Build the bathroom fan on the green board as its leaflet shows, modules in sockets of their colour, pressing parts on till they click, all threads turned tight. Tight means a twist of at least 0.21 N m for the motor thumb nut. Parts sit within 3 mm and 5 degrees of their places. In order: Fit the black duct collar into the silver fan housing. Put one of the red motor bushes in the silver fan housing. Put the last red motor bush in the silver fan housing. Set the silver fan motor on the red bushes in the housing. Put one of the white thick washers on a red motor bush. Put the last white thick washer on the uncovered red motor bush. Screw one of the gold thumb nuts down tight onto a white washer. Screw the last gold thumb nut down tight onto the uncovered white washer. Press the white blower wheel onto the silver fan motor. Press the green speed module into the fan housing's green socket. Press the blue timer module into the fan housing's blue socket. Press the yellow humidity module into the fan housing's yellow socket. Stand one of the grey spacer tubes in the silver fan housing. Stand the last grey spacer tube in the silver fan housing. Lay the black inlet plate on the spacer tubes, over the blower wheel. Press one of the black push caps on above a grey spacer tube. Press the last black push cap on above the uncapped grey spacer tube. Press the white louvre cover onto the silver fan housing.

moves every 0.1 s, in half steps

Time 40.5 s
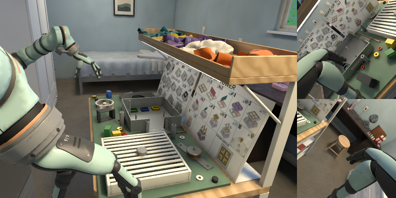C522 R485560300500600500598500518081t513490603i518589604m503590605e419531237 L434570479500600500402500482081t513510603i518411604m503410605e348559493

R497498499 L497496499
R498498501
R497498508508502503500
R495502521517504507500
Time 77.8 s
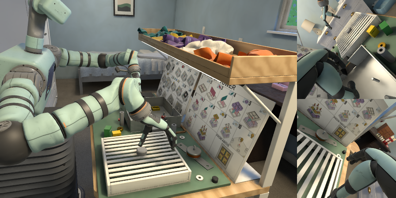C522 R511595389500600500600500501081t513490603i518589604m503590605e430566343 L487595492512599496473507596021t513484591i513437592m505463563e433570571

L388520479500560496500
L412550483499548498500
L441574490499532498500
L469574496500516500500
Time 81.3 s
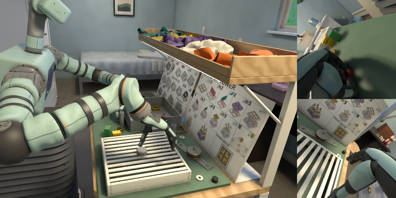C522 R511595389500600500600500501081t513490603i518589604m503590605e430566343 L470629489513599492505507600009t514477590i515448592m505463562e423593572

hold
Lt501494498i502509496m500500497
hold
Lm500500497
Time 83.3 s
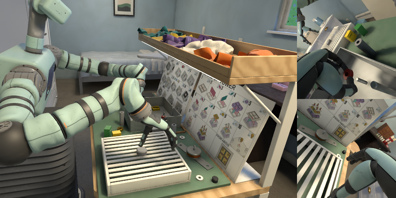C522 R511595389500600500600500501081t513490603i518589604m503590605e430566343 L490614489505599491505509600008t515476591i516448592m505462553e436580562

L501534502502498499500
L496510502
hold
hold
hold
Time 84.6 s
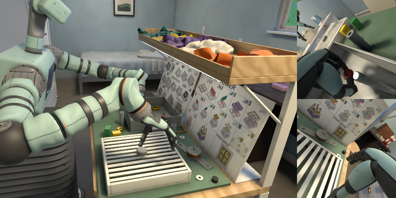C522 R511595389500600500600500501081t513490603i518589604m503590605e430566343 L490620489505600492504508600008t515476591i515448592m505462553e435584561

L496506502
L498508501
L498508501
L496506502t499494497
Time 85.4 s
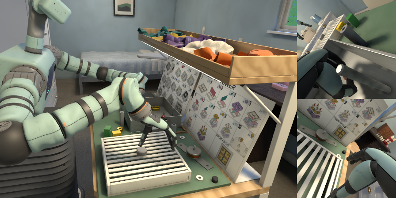C522 R511595389500600500600500501081t513490603i518589604m503590605e430566343 L490625489505600492504508600008t514476591i515448592m505462553e434587560

L498506501
L496508502
L496510502
L496496502
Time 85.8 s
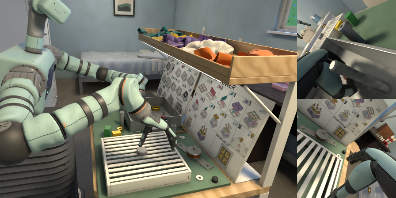C522 R511595389500600500600500501081t513490603i518589604m503590605e430566343 L490627489505600492504508600009t514476591i515448592m505462552e434588560

hold
hold
hold
hold
hold
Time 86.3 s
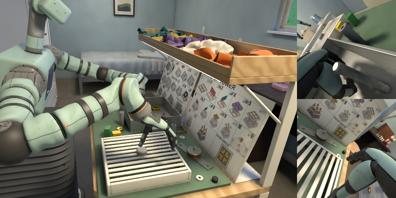C522 R511595389500600500600500501081t513490603i518589604m503590605e430566343 L490626489505600492504508600008t514476590i515448592m505462553e434587560

L496496502499500498500
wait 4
L496498502
L496502502
L496506502
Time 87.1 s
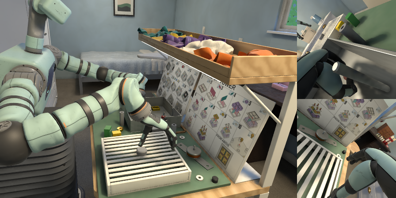C522 R511595389500600500600500501081t513490603i518589604m503590605e430566343 L490626489506599492504508600009t514476590i515448592m505462552e433587560

L495508503
L496496502
hold
hold
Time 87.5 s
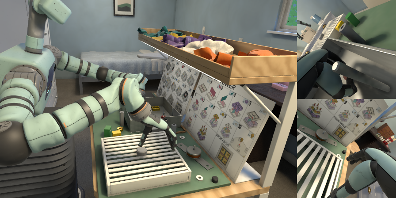C522 R511595389500600500600500501081t513490603i518589604m503590605e430566343 L490626489506600492504508600008t514476590i515448592m505462552e434587560

hold
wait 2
L495496503
hold
L496496502
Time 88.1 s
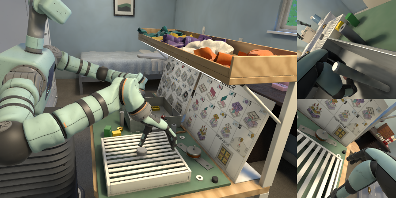C522 R511595389500600500600500501081t513490603i518589604m503590605e430566343 L490626489506599492504508600008t514476590i515448592m505462553e433587560

hold
hold
hold
L496498502
L495500503
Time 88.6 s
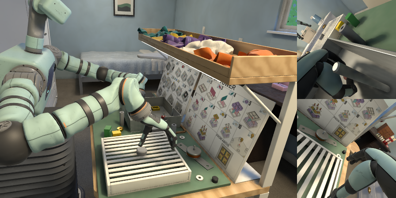C522 R511595389500600500600500501081t513490603i518589604m503590605e430566343 L490626489506599492504508600008t514476590i515448592m505462552e433587560

L495504503
L496508502
L496496502
hold
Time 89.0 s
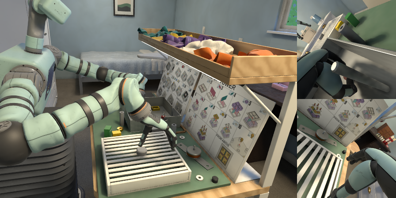C522 R511595389500600500600500501081t513490603i518589604m503590605e430566343 L490626489506600492504508600008t514476590i515448592m505462552e433588560

hold
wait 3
L496498502500500500500
L496498502500502509500
L498498501502502517500
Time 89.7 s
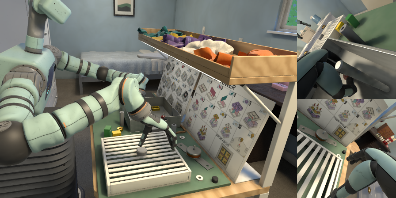C522 R511595389500600500600500501081t513490603i518589604m503590605e430566343 L489626489501600492504508600008t514476590i515447592m505462553e434587560

L498502501502500512500
L498504501
L498506501
L498506501
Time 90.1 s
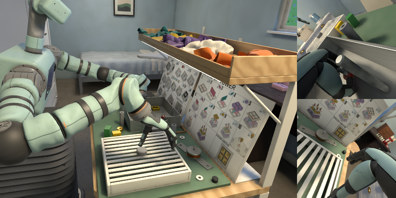C522 R511595389500600500600500501081t513490603i518589604m503590605e430566343 L489627489497600493504507600008t514476590i515447592m505462553e435587558

hold
hold
R515498517t500502501i500498501m500497500 L496498502498500501500t500496498i501507497
R535500533t500505501i500495501m500495500 L496496502t500499499i500502499
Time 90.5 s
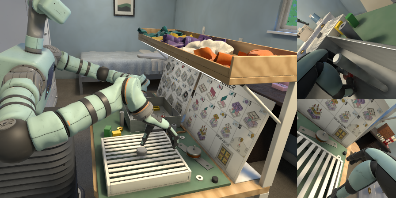C522 R514595391500600500600500501081t513491604i518588605m503588605e432565344 L489628489497600492504508600008t514476590i515447592m505462553e435587558

R554502548m500495500e569514538 Lt500501500i500499500
R569502559t500506500i500494500m500495500e586540557 L498494501t500502500i500499500
R576502569t500505500i500495500m500495500e591550572 L498488501t500503500i500498500
R578502572t500506501i500497501m500498500 L496476502t500503500i500498500
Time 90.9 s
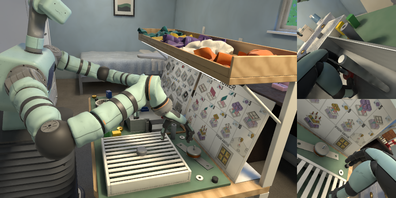C522 R529597404499600500600501501071t513498604i518580605m503582605e449570354 L489626489497600492504508600012t514478590i515445592m505462553e435586558

R575508571t500520501i500488501m500493500 L496456505500498500500t499505500i499493499m500500501
R573514570t500501500i500499500m500498500 L493436513502496499500t500504500m500501505
R568528566t500496499i500502499 L483420536502488499500m500502506
R561540556500498496500 L474414563500476500500m500501506
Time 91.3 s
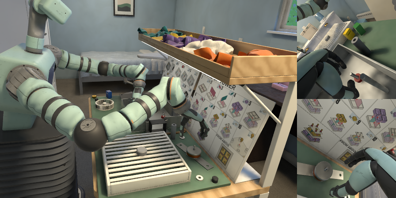C522 R544601416498600500600502501062t513504605i518577606m504579605e464577372 L488614493498600493499507600019t514483590i514439592m505463557e435580564

R538544539 L466426587500468500500m500500505
R516540521 L462442601503462501500
R502524508 L459456607503460501500
R498506501 L457468612503458501500m500500501
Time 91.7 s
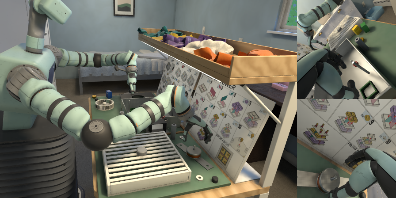C522 R550610421500600500600500502068t513499604i518580605m504579605e466582379 L480601517501600494468506595019t514483590i514439592m505464562e421572584

L456478615503458501500i499500500
L457484617504458503500
L459486616504456503500
L459486616504456503500
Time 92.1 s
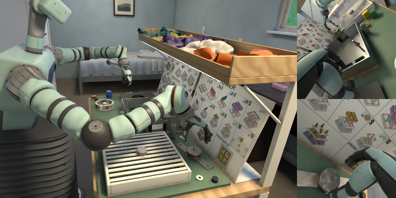C522 R550610421500600500600500502068t513499604i518580605m504579605e466582379 L472597542502600497439503579019t514483590i514439592m505464562e398564598

L458486614504456503500
L460488609504458503500
L466490587504466503500
L477490564503476501500
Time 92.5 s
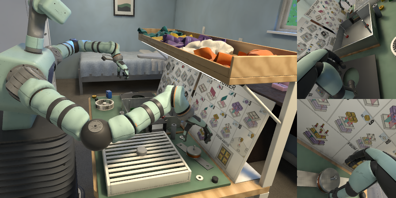C522 R550610421500600500600500502068t513499604i518580605m504579605e466582379 L464595564501600499419501559019t514483590i514439592m505464562e378554603

L488492533503488501500
L494496510
L498498501
hold
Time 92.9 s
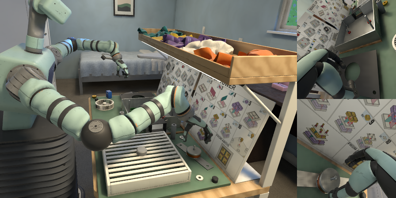C522 R550610421500600500600500502068t513499604i518580605m504579605e466582379 L464595567501600500417500556019t514483590i514439592m505464562e375551603

hold
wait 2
L498498496
hold
hold
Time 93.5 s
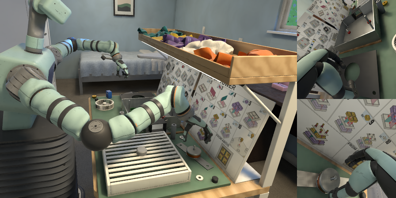C522 R550610421500600500600500502068t513499604i518580605m504579605e466582379 L464595566500600500417500557019t514483590i514439592m505464562e375552603

hold
R497514504
R496534505
R496544502
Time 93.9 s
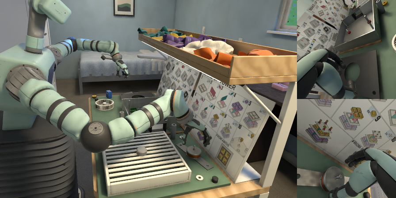C522 R550615422500600500600500502068t513499604i518580605m504579605e466584379 L463595566501600500418500557019t514483590i514439592m505464562e375552603

R498544501
R497538499
R496532497
R497516499
